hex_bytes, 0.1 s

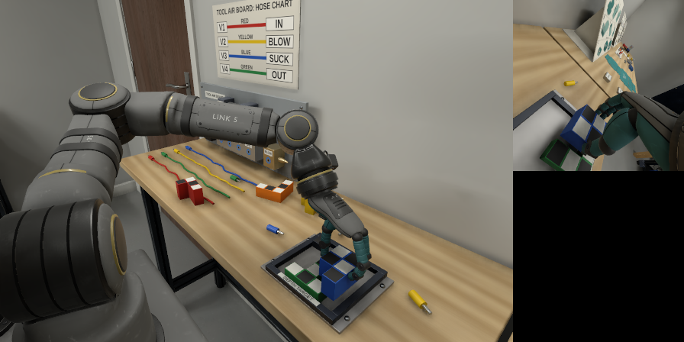R 127 334 376, -2 100 -2, 57 0 -82, 46, tips 8 9 105, 18 66 106, 4 68 106. Base. Camera 407, -1 42 91, 100 3 0

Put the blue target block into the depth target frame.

8018008297FE7FF8119E6800800800800800800800800800800800800
